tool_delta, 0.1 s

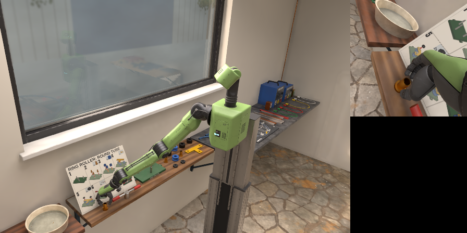R -377 1196 1366, 0 100 0, -100 0 0, 36, tips 15 21 124, 24 72 125, 6 73 125, -10 40 66. Base. Camera 1243, 2 40 92, 100 -5 0

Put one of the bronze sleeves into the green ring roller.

R500500510500500498499t500500500m500499500r500500500 B500500500
